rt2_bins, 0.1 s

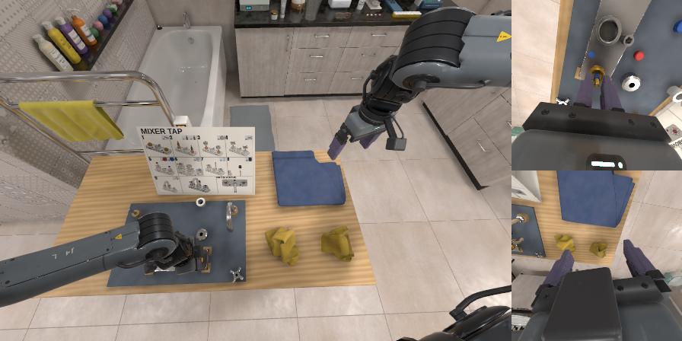R 421 -372 1204, 0 0 -100, 0 -100 0, 94. L 347 144 929, 0 0 -100, 99 -15 0, 19. Base. Camera 221 -23 1636, 45 -17 -87, -35 -94 0

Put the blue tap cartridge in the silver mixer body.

0 128 128 128 128 128 128 0 128 128 128 128 128 128 194 128 128 128
